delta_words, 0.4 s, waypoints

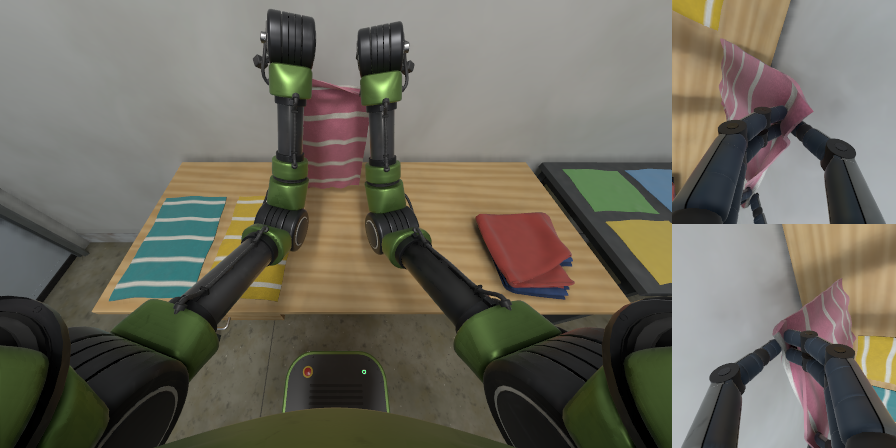R 89 283 660, -2 80 60, -22 58 -78, 2, tips 0 -11 146, 12 8 147, -12 8 146. L -96 267 649, -1 80 60, -27 -58 77, 0, tips 0 9 146, 12 -5 147, -12 -8 148. Base. Head 0 54. Camera 1534, 0 82 58, 100 0 0

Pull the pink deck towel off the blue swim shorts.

R right 25 down 102 near 90 tipnear 4 cw 1 close 2t500526486i500481491m500482492 L right 23 down 102 near 90 tipnear 3 cw 1 open 1t500473485i500519490m500520490 B500500500 E499500
